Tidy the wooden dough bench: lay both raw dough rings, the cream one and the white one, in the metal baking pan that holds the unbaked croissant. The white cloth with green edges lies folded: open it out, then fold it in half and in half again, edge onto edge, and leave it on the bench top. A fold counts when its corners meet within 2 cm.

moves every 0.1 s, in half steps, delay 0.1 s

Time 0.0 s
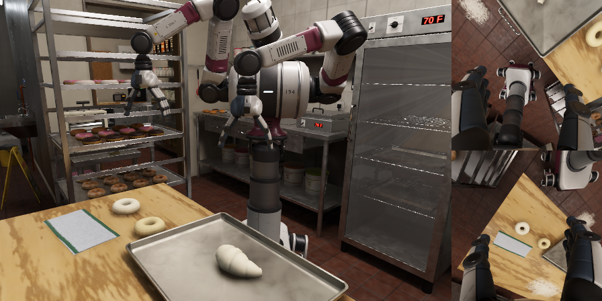C515 R428533517500600500599500486126t500425645i523574647m500574647r477574647e496438534 L514551466500600500401500514126t500576645i523426647m500426647r477426647e588470483

hold
R499502498
R495510488497500500500
R489522472494502502500e476500494
R482538455491506502500e461500492
R477552438486508502500e446504487
R477566422480512502500e430506484
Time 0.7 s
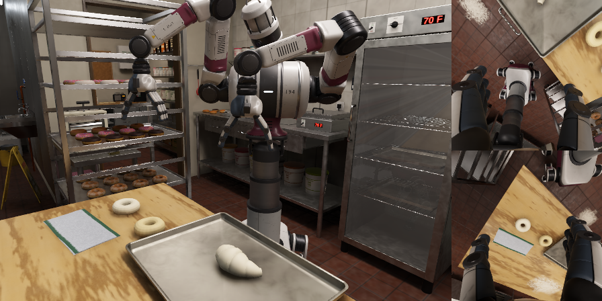C515 R425537511499600497599500484126t500425645i523574647m500574647r477574647e492439532 L514551466500600500401500514126t500576645i523426647m500426647r477426647e588470483

R479578407476516503500e416510483
R483586395472524501500e403516484
R485588388469532498500e393526487
R489588387466542495500e383534491
R493584392465554493500e377542496
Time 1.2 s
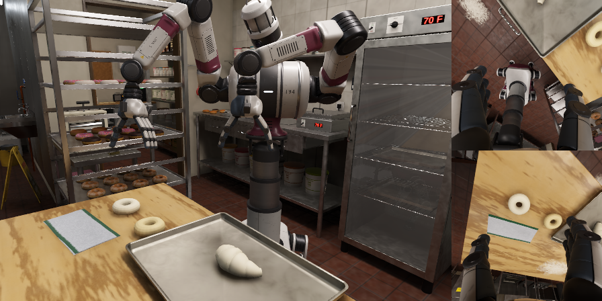C515 R420558486496597476594495466126t500425645i523574647m500574647r477574647e469443527 L514551466500600500401500514126t500576645i523426647m500426647r477426647e588470483

R492576403467564489500e372552506
R490568419471572485500
R486560438477578483500
R483552462484584479500e373580534
R480544486492588475500e384584541
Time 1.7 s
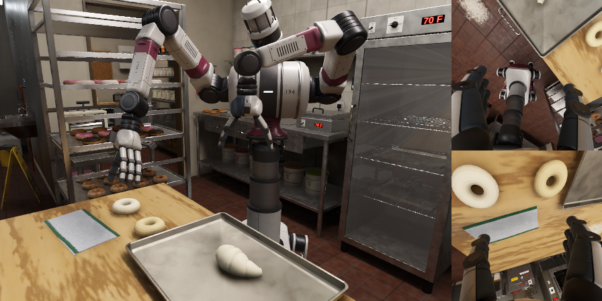C515 R417579461483589458552471419126t500425645i523574647m500574647r477574647e433462528 L514551466500600500401500514126t500576645i523426647m500426647r477426647e588470483

R480540507500588473500e395588547
R481534527507584472500e410588549
R486528542513578470500e427580551
R493520549516572470500e440572553
R497512554517562471500e453564549
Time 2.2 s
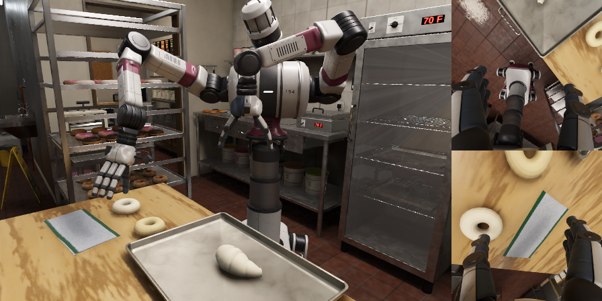C515 R413588465480595476480472406126t500425645i523574647m500574647r477574647e414480538 L514551466500600500401500514126t500576645i523426647m500426647r477426647e588470483

R499506554519552473500e463556546
R501502547517542477500e471550539
R502500538515532481500e480536531
R501498528511522485500e487524522
R503498519508514491500e492516515
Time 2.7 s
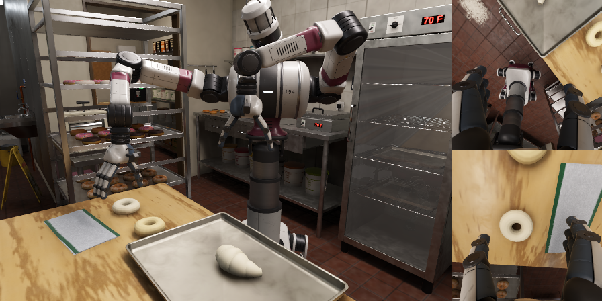C515 R413589478496600497436495423126t500425645i523574647m500574647r477574647e404494550 L514551466500600500401500514126t500576645i523426647m500426647r477426647e588470483

hold
hold
hold
R500504503t500506500i500494500m500494500r500494500 L503500500500496500500
R501510504t500512500i500488500m500488500r500488500 L506498500500490500500
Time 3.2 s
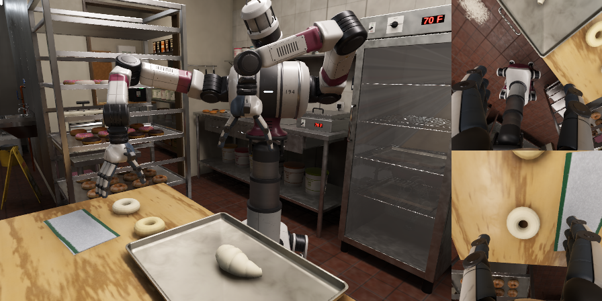C515 R413589481500600500431500427126t500425645i523574647m500574647r477574647e403496551 L514551466500600500401500514126t500576645i523426647m500426647r477426647e588470483

R502518509i500489500m500489500r500489500 L510496499500482500500
R503526513t500501500i500501500m500501500r500501500 L514494498500474500500
R505532514t500499500i500502500m500502500r500502500 L519494497500468500500
R505536514t500500499i500498499m500498499r500498499 L520494498500464500500
R505538512t500503499i500496499m500496499r500496499 L521494497500462500500
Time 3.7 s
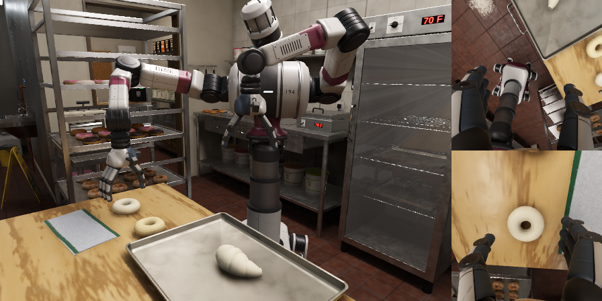C515 R414595483500600500431500427116t500433646i523566647m500566647r477566647e403497552 L517550466500600500400500496126t500576645i523426647m500426647r477426647e591468484

R502540509t500504500i500496500m500496500r500496500 L521492497500462500500
R500538503i500500501m500500501r500500501 L521494497500464500500
R500536500t500502500i500499500m500499500r500499500 L521494497500464500500
R500526500t500501500i500498500m500498500r500498500 L520492498500464500500
R500516500t500502500 L520492498502464499500
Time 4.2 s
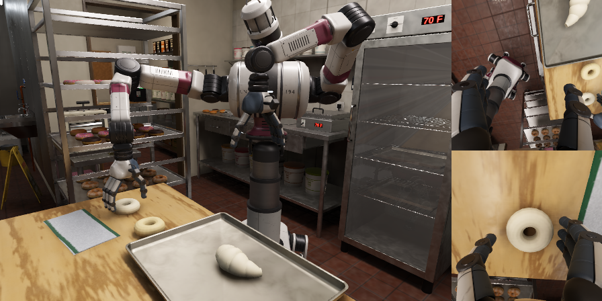C515 R414605485500600500431500427107t500437645i523562647m500562647r477562647e403500548 L522548465500600500407500462126t500576645i523426647m500426647r477426647e595464486

R500508500t500510500i500491500m500491500r500491500 L521494497502464499500
R500502500t500511500i500489500m500489500r500489500 L521494497500464500500
R500494500i500489500m500489500r500489500e497504508 L521494497500462500500
R500486500t500507500i500489500m500489500r500489500 L520492498500462500500
R501478502t500505500i500490500m500489500r500490500 L520492498500464500500e507480517
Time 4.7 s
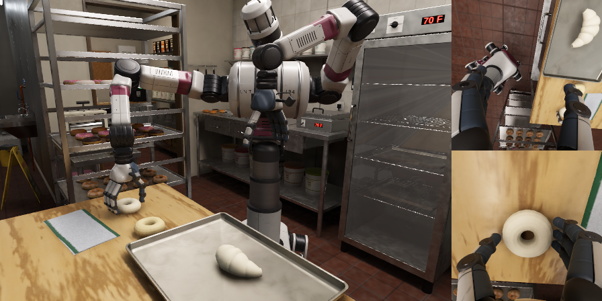C515 R414606485500600500431500427085t500447645i523549647m500550647r477549647e403500548 L529546464500600500428500430126t500576645i523426647m500426647r477426647e599459490

R501470502t500506500i500495500m500495500r500495500 L521494497500464500500
R500466500t500508500i500496500m500495500r500496500 L523494499500464500500
R500464500t500505500i500500499m500500499r500500499 L521494497502464499500
R500472500t500499500i500498500m500498500r500498500 L520494498502464499500
R500484500t500500499 L520494498500462500500
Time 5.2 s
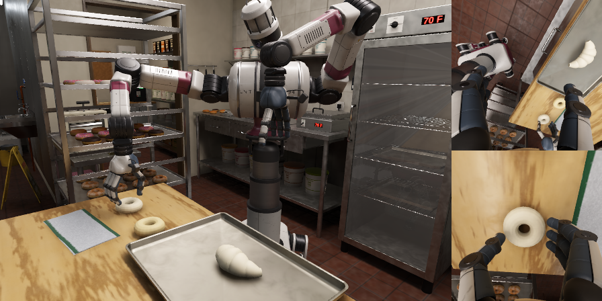C515 R414598485500600500431500427070t500454646i523542646m500542646r477542646e402498553 L534545464500600500455500411126t500576645i523426647m500426647r477426647e601454494

R500492500t500503499 L521492497499462498500
Ri500499500m500499500r500499500 L521492497499464498500
Rt500501500 L520494498500464500500
Rt500502500i500498500m500498500r500498500 L520494498500464500500
Rt500503500i500499500m500499500r500499500 L521494497500464500500
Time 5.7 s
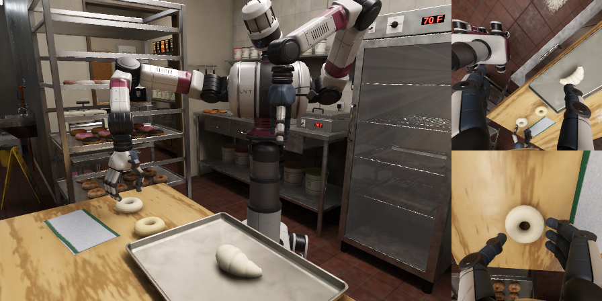C515 R414596485500600500431500427067t500455645i523540647m500540647r477540647e402498553 L540543463500600500488500401126t500576645i523426647m500426647r477426647e603450498

Ri500499500m500499500r500499500 L521492497500464500500
Ri500501500m500501500r500501500 L521492497500464500500e518498503
L521494497502464499500
L521494497502462499500
L520494498500462500500e515494508
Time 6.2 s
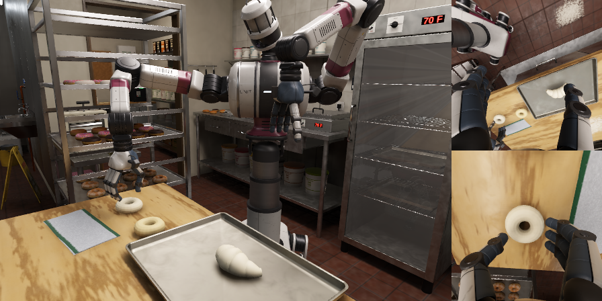C515 R414596485500600500431500427064t500458645i523540647m500540647r477540647e402498553 L546541462500600500522500402126t500576645i523426647m500426647r477426647e607448500

L520494498500464500500e523500501
L521494497500464500500e518498505
L520494496500466500500e511494509
L516494500500472500500e512496505
L511496501500480500500e514502498
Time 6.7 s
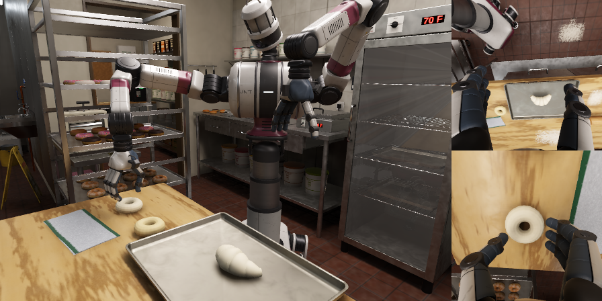C515 R415596485500600500431500427064t500458645i523540647m500540647r477540647e402498553 L550539462500600500550500414126t500576645i523426647m500426647r477426647e611448502

L507498499500486500500e513506497
L504500499
hold
L500498500
hold
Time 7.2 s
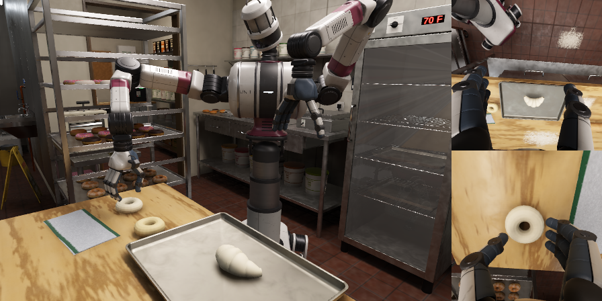C515 R414596485500600500431500427064t500458645i523540647m500540647r477540647e402498553 L552539462500600500560500420126t500576645i523426647m500426647r477426647e613448501

hold
Rt500492500i500508500m500508500r500508500
Rt500483500i500517500m500517500r500517500
Rt500483500i500518500m500518500r500518500
Rt500485500
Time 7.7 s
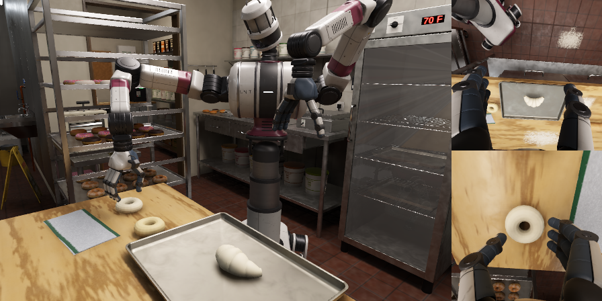C515 R414596485500600500431500427084t500449645i523551647m500551647r477551647e402498553 L552539462500600500559500420126t500576645i523426647m500426647r477426647e613448501

hold
hold
Rt500498500
hold
Ri500501500r500501500
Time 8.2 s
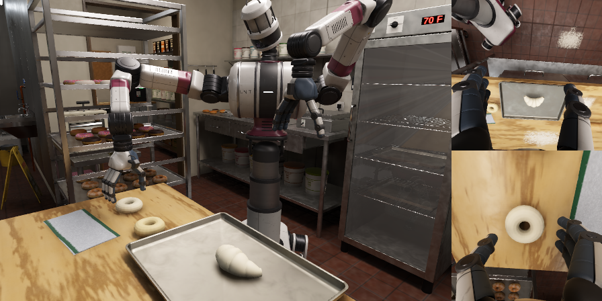C515 R414596485500600500431500427103t500439645i523559647m500559647r477559647e402498553 L552539462500600500559500420126t500576645i523426647m500426647r477426647e613448501

hold
R500504500
R501508502
R504516502
R505526503
R505534503
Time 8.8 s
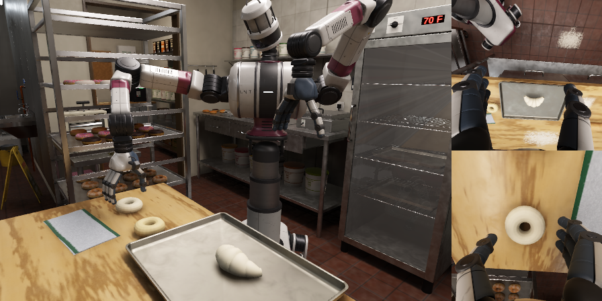C515 R415599485500600500432500427103t500438645i523560647m500559647r477560647e403499551 L552539462500600500559500420126t500576645i523426647m500426647r477426647e613448501

R503536503
R501532502
R501522502
R500512500
hold
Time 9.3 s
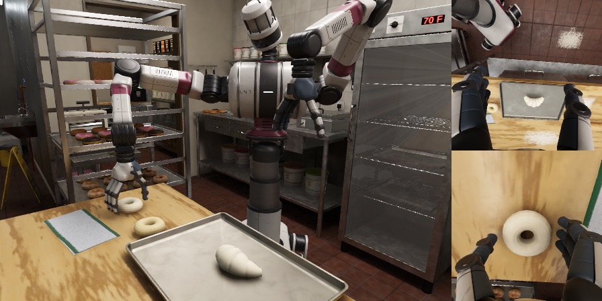C515 R416606486500600500431500427104t500438645i523560647m500559647r477560647e403500548 L552539462500600500559500420126t500576645i523426647m500426647r477426647e613448501

R500502500
Rt500505500i500497500m500496500r500497500
Rt500513500i500489500m500489500r500489500
Ri500489500m500489500r500489500
Ri500489500m500489500r500489500
Rt500505500i500489500m500489500r500489500
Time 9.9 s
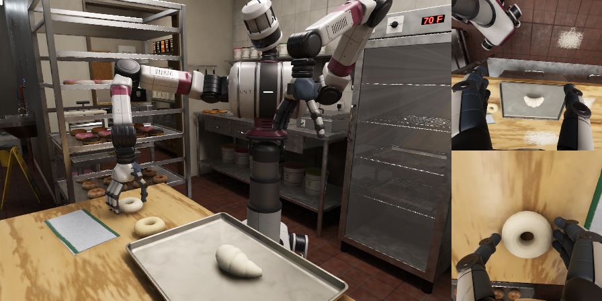C515 R416607486500600500431500427086t500447645i523552647m500551647r477552647e403500548 L552539462500600500559500420126t500576645i523426647m500426647r477426647e613448501

Rt500504500i500495500m500495500r500495500
Rt500506500i500495500m500495500r500495500
Rt500508500i500496500m500496500r500496500
Rt500499500i500498500m500498500r500498500
Rt500499500i500498500m500497500r500498500
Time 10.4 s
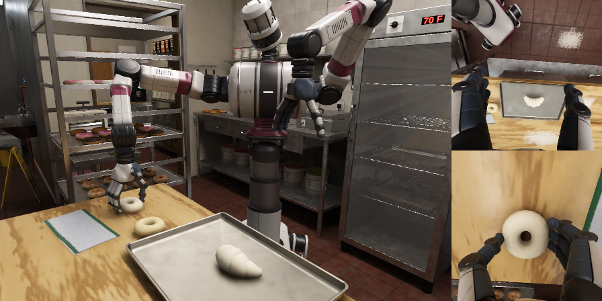C515 R416607486500600500431500427071t500454645i523541647m500543647r477542647e403500548 L552539462500600500559500420126t500576645i523426647m500426647r477426647e613448501

R500498500t500499500i500498500m500497500r500497500
R500494500
R500488500i500498500
R500478500t500502500m500497500e495502515
R500468500i500498500e494498521
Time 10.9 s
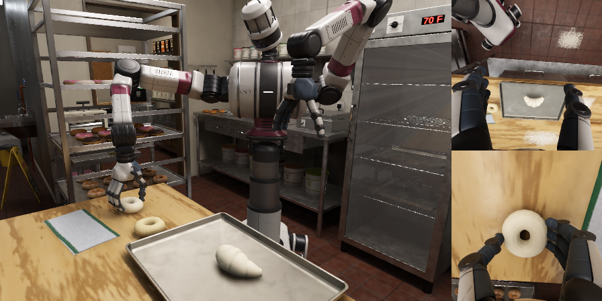C515 R416605486500600500431500427071t500452645i523539647m500541647r477540647e403500550 L552539462500600500559500420126t500576645i523426647m500426647r477426647e613448501

R500464500r500498500
R501466502t500502500m500498500
R500474500i500499500 L500500500
R500486500t500505500i500502500m500501500r500502500
R500494500t500500499r500502500
